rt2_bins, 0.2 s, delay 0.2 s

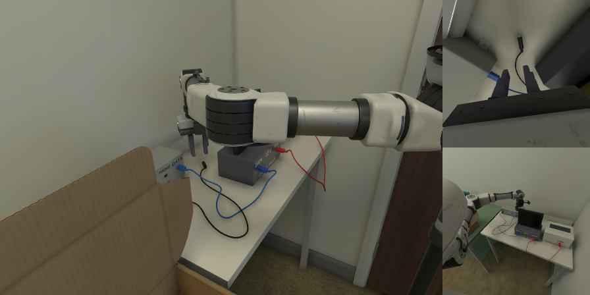R 795 -208 86, 0 -2 -100, -81 -58 1, 30. Base. Camera 456 534 520, 30 -83 -46, -95 -31 -4

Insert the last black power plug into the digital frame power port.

0 131 115 122 130 129 124 186 128 128 128
